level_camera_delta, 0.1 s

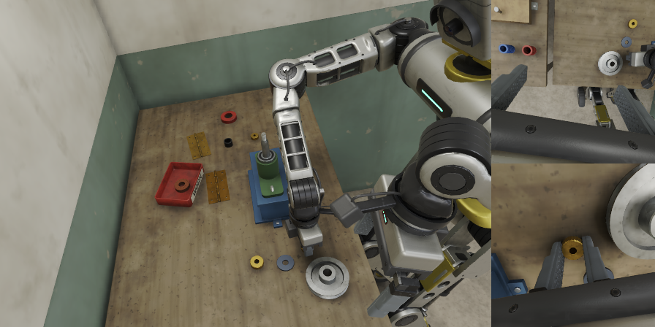R 37 854 523, 0 100 0, 22 0 -98, 24. L 103 480 258, -28 96 1, 5 0 100, 110. Base. Camera 1648, -10 71 70, 99 14 0

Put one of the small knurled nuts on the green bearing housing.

R500499500500500500476 L500500500 B500500500
